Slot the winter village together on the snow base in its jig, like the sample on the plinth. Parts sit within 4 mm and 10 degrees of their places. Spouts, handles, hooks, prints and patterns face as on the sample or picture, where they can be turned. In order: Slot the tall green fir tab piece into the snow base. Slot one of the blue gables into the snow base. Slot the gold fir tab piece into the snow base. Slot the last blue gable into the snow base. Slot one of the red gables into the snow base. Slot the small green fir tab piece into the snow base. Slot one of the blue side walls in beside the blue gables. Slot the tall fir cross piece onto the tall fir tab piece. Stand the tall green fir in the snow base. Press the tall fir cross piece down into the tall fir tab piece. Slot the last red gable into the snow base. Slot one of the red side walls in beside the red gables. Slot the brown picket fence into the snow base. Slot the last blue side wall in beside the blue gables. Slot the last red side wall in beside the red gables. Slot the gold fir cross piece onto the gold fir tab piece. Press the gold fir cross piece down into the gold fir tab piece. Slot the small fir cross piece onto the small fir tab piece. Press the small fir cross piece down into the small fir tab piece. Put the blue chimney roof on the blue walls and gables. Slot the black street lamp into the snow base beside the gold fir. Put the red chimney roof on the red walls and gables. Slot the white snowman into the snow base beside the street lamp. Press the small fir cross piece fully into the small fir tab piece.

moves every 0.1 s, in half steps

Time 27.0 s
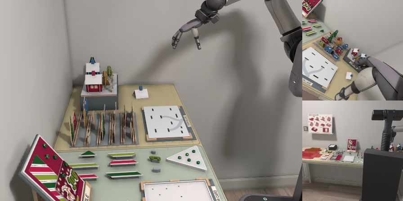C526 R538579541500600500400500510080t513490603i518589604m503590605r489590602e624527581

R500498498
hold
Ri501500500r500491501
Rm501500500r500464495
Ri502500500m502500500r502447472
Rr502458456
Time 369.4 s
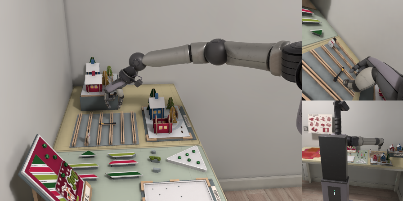C526 R466632511500600500400500491013t513522604i513557605m506537562r491534556e560572498

Rt500499500i500501500
Rt500492502i500509502
Rt500481502i500520501
Rt500473499i500526498
Rt500476497i500522497
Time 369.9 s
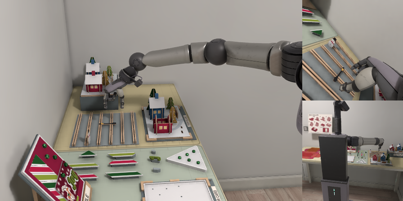C526 R466631511500600500400500491040t513504606i512577606m505537562r491534556e560572498

hold
hold
hold
hold
hold
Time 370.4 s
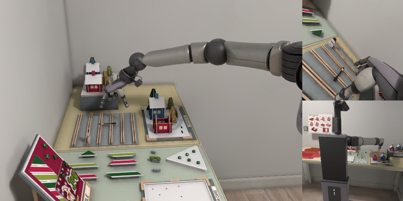C526 R466631511500600500400500491061t513489603i512589604m505537562r491534556e560572498

R501486498t500508501i500490499
R501472498t500511498i500483491
R501452498t500513493i500484488
R504436498t500512487i501489489
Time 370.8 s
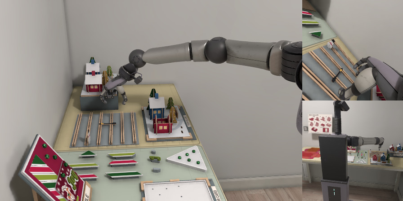C526 R466627511500600500400500491038t513503600i513570594m505537562r491534556e561571499

R504418498t500511489i501490495
R504404498t500511493i501490499
R501398498t501510497i502488500
R501402498t502512499i501495500e504472505
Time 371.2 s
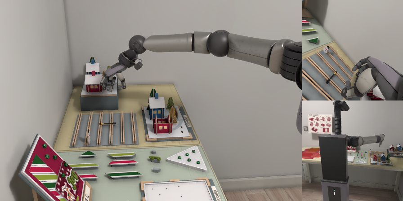C526 R466613511500600500400500491018t514516591i514557592m505537562r491534556e562565501

R501428498t501510500i500495500
Ri500497500
Rt500501500i500497499
Rt500503497i502489495m500499499r500500498
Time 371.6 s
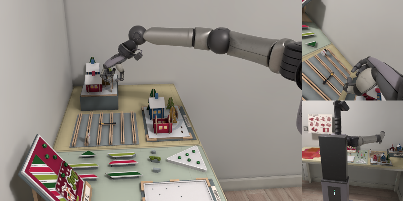C526 R466607511500600500400500491008t514524591i515553591m505537562r491534555e562563501

Rt500501500i500499500m500499500r501500500
Rt501506497i501495498m500500499r500500499
Rt500499501i499505502m500500501r500500501 B500499500
B503493500
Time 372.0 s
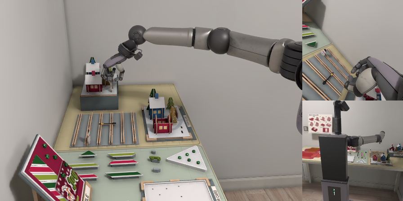C526 R466606511500600500400500491004t515527589i515551590m506536562r492534555e562563501

B507482500
B512469500
B516457500
B520448500
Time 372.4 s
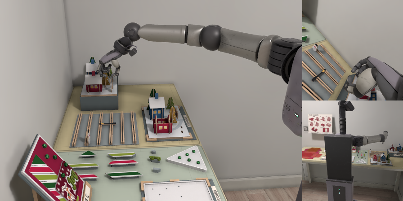C526 R460606524500600500400500491007t514525590i515553591m506536562r492534555e557563512

B522443500
B523441500
B523442500
B521446500
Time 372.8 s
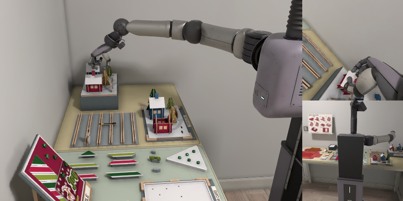C526 R447607548500600500400500491007t514525590i515553591m506536562r492534555e545563535

B518453500
B514463500
B510475500
B504489500
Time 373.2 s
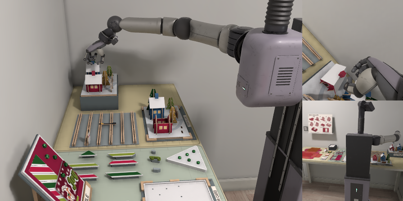C526 R440607562500600500400500491007t514525590i515553591m506536562r492534555e537563551

hold
hold
hold
hold
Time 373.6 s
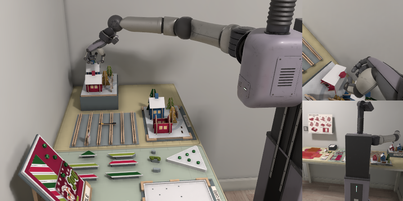C526 R441606561500600500400500491007t514525590i515553591m506536562r492534555e537563551

hold
R501498498
hold
hold
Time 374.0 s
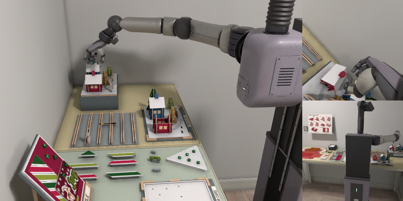C526 R440606561500600500400500491007t514525590i515553591m506536562r492534555e536563551

hold
R507498483500514500500
R513498468500528500500
R521502451500540500500
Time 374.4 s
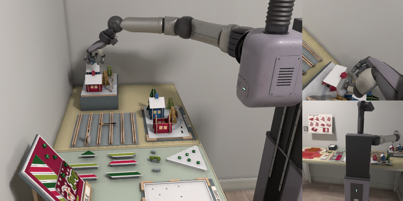C526 R441607559500600500400500499007t514525590i515553591m506536562r492534555e538562553

R523508445500546500500
R523518440500548500500
R522526442500550500500
R523536440499550502500
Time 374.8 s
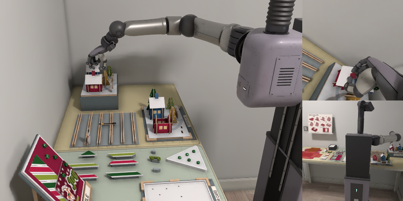C526 R445610550501600501403501525007t514525590i515553591m506536562r492534555e542561555

R524540443499550502500
R524544443499550502500
R522546442499550502500
R522546442500550500500e473514483
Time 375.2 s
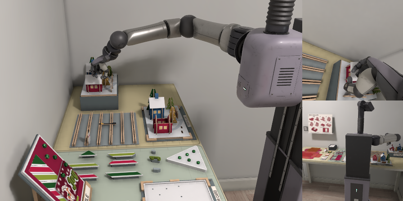C526 R448617542500600500413500549007t514525590i515553591m506536562r492534555e540562555

R522546442502550501500
R522546442502550501500
R522546442500550503500
R523546440499550502500
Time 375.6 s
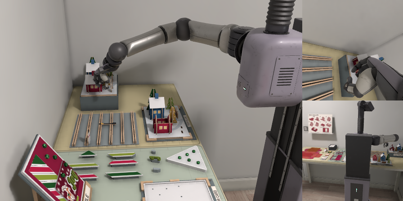C526 R451624533500600500429500571007t514525590i515553591m506536562r492534555e536564551

R524548443500550500500
R524546443500550500500
R524548443500550500500
R524546443500550500500
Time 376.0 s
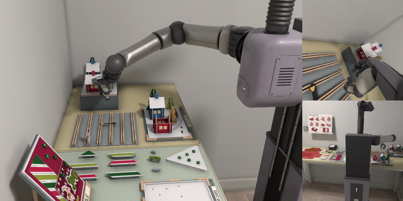C526 R455632524500600500451500587007t514525590i515553591m506536562r492534555e529566544

R523546440500550500500e460534446
R523546440500550500500
R523548440500548500500
R521548446500544500500
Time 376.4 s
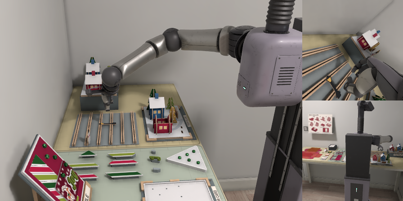C526 R458639515500600500476500597007t514525590i515553591m506536562r492534555e523571536

R520546455502538501500
R513542468500528500500
R508534481
R504522491
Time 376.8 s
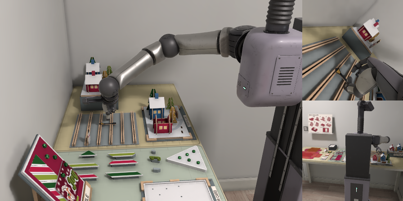C526 R460646510500600500490500599007t514525590i515553591m506536562r492534555e520575529

hold
hold
R501500498
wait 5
R506504499502500501500
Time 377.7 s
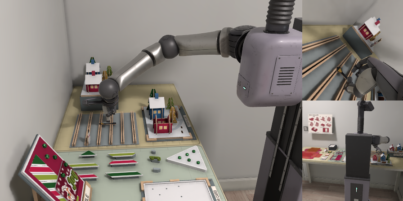C526 R460647510500600500490500600007t514525590i515553591m506536562r492534555e520576528

R508512499
R510518500
R507520500
hold
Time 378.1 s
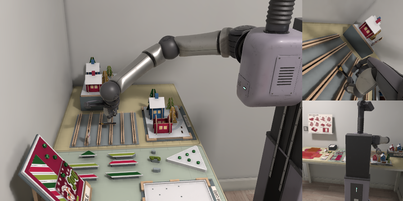C526 R461650510500600501490499600007t514525590i515553591m506536562r492534555e520577528

R501508498
hold
hold
hold
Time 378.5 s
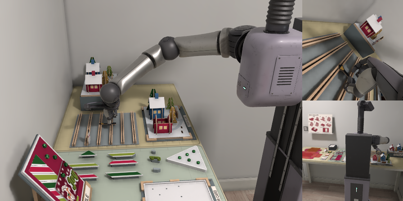C526 R461651510500600501490499600007t514525590i515553591m506536562r492534555e520578528

hold
R503500500
R501502498
R501506498
R501508498
R501510498
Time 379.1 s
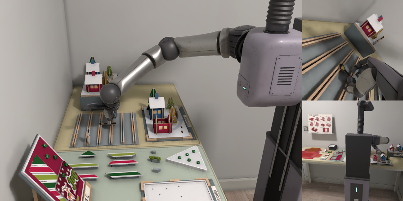C526 R461652510500600501490499600007t514525590i515553591m506536562r492534555e520578528

R503510500
R503508500
hold
R501498498
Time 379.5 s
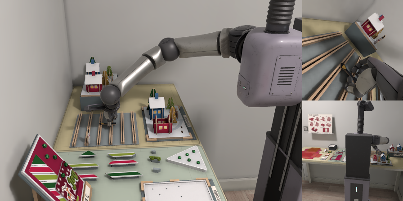C526 R461653510500600500490499600007t514525590i515553591m506536562r492534555e520579527

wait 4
Rt501500501
Rt500503501i500497500
Rt500504500i500495500
Rt500504500
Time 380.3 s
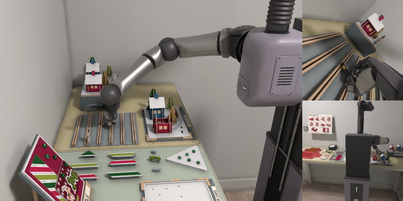C526 R461653510500600501490499600003t514528590i515550592m506536562r492534555e519578527

Ri500495500
R503498500t500502500i500495500
Rt500502500i500495500
Rt500503500i501495500
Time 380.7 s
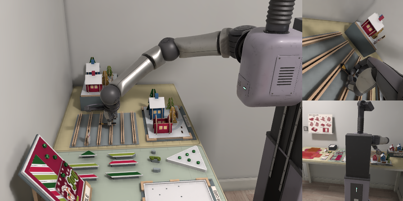C526 R461653510500600501490499600000t514530590i516545592m506536562r492534555e520578527

R501500498t500499500i500499500
Rt501502498i501498498m500500499r500500499
Rt501503498i501497497m500500497r500500497
Rt501505498i501496498
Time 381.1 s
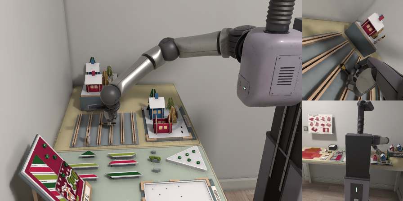C526 R461653510500600501490499600000t515530590i516545591m506536560r492534554e519578527

Rt500504499m500500497
Rm500500497r500500498
Rr500500498
Rm500500497r500500498
hold
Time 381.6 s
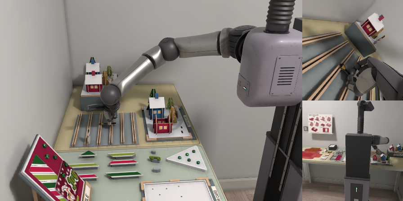C526 R461653510500600501490499600000t515530590i516545592m506537556r492534551e519578527

Rm500500498r500501498
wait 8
R501496498
R501494498
R501490498
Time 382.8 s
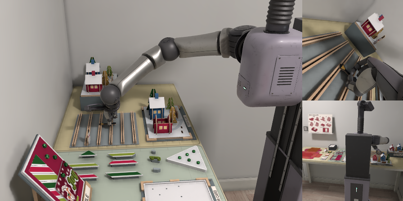C526 R461652510500600501490499600000t514530590i517545592m506536555r492535549e519578527

R501484498
R503478500
R503474500
R501472498
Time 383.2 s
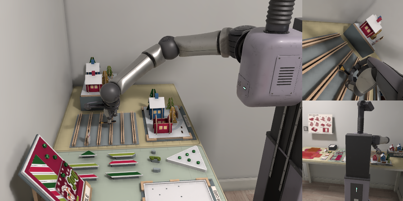C526 R461650510500600501490499600000t514530590i517544592m506536555r492535549e520577528

R501472498
R501472498
hold
R501488498
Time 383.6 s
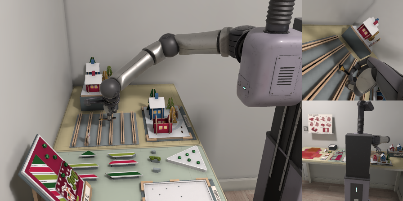C526 R461646510500600501490499600000t514530590i517544592m506536555r492535549e520575529

Rt502504498m500501499r500501499
hold
hold
hold
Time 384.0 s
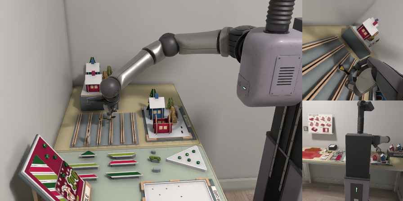C526 R461646510500600501490499600000t515530590i517544592m506537554r492536548e520575529

hold
R514490508502486501500
R526480519502470501500
R539472528500458500500
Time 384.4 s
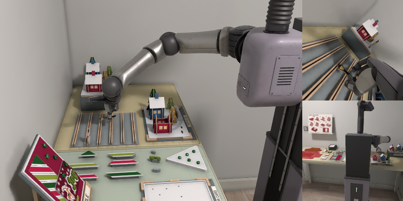C526 R462645511499600501485499599000t516530590i517544592m506537554r492536548e521573532

R545470533500452500500e551476579
R547468531500450500500e560478581
R547468531500448500500
R545468533500448500500
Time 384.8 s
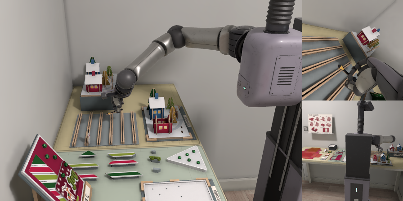C526 R469640517499600501459499591000t516530590i517544592m506537554r492536548e530570545

R547468534500448500500
R547468534500448500500
R547468534500448500500
R545468533500448500500
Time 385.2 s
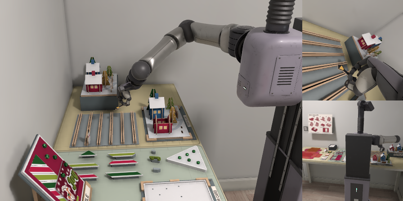C526 R476635522499600500436499576000t516530590i517544592m506537554r492536548e542566555

R545468533500448500500
R545468533500448500500
R545468533500448500500
R544468534500448500500
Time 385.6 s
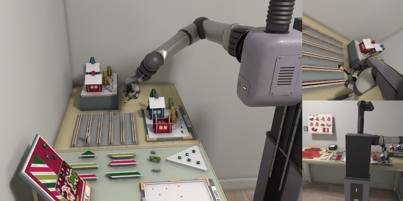C526 R483631528499600500417499555000t516530590i517544592m506537554r492536548e558565563

R544468534500448500500
R544468534500448500500
R545468533500448500500
R544468532500448500500
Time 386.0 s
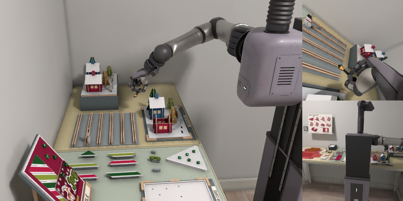C526 R490626533499600499405500530000t516530590i517544592m506537554r492536548e575566567

R543468533500448500500
R543472533500446500500e588500497
R544476534500446500500e579496493
R544482534500448500500e570492492
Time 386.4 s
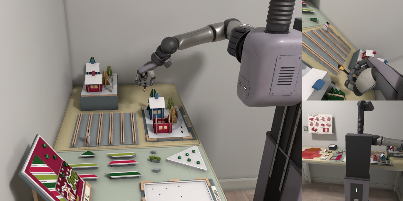C526 R497622539500600499400500502000t516530590i517544592m506537554r492536548e589566567

R543486536500448500500
R541492535500448500500
R541496535500446500500
R543500533500446500500
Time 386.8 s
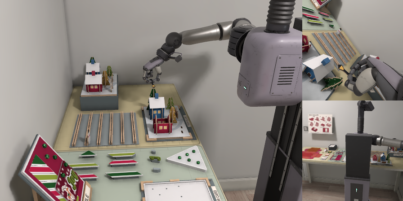C526 R504620544501600498403500475000t516530590i517544592m506537554r492536548e598566565

R543502533500446500500
R544508532500446500500
R543516533500446500500
R543526533498446499500
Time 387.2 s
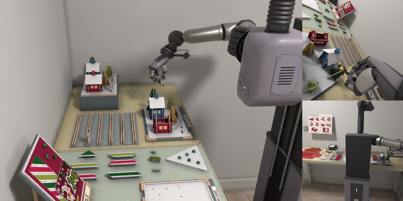C526 R511621550501600498414500449000t516530590i517544592m506537554r492536548e602567564

R543534533500448500500
R543542533500448500500
R543544533500448500500
R543546533500446500500
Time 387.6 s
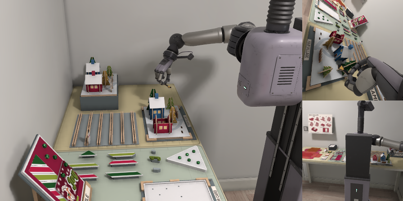C526 R517627556502600498432500427000t516530590i517544592m506537554r492536548e602569564

R543546533500446500500
R543546533501446498500
R543546533501448498500
R543546533501448498500
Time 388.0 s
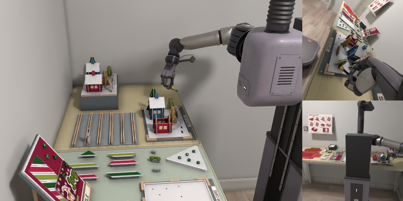C526 R524635561503600499455500410000t516530590i517544592m506537554r492536548e599570565

R543546533501448498500
R543546533501448498500
R543548533501448498500
R538552530500454500500
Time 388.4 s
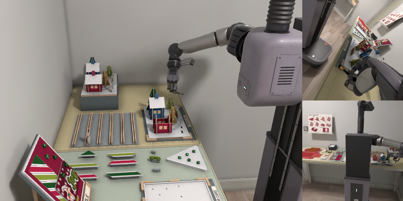C526 R531642567503600500482501402000t516530590i517544592m506537554r492536548e594570566

R534554525500460500500
R521548515500474500500
R511540508
R503526502
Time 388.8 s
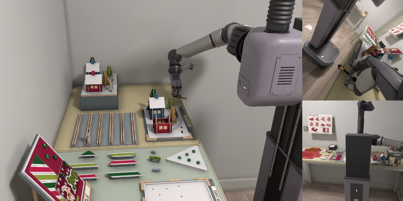C526 R535650570503600500499500400000t516530590i517544592m506537554r492536548e589571567

hold
hold
hold
hold
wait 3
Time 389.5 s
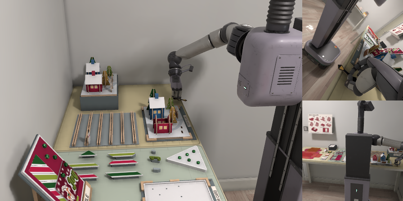C526 R535652570503600500500500400000t516530590i517544592m506537554r492536548e588571567

Rt499504498
hold
hold
R500502497500494490500
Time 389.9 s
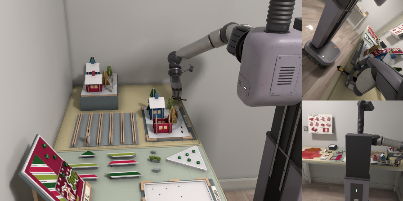C526 R535652570503600500500500400000t515530590i517544592m506537554r492536548e588571567

R497504498501488481500
R494508495501482471500
R492508497502480470500
R494506498
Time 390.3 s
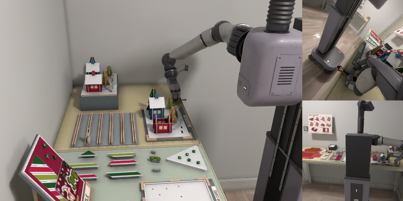C526 R535653570517599502509500400000t515530590i517544592m506537554r492536548e579569567

R497502498502492487500
hold
hold
hold
hold
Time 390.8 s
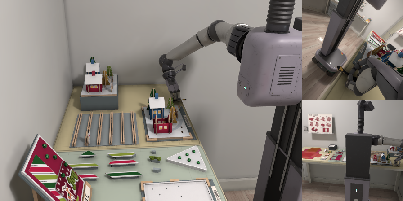C526 R535654570521598503511500401000t515530590i517544592m506537554r492536548e574568567

hold
hold
R500500497
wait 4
R498502499
R498504499
R500506497
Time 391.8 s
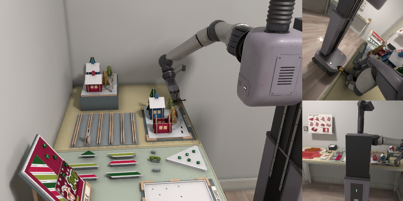C526 R534654570520598503511500401000t515530590i517544592m506537554r492536548e574568567

R501506498
R501506498
R501506498
R500508497
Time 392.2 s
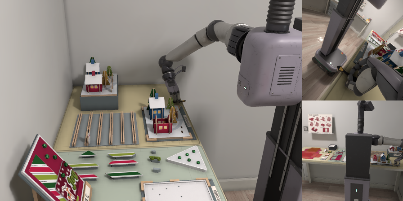C526 R535655570521598503511500401000t515530590i517544592m506537554r492536548e573568567

R500508497
hold
R501498498
hold
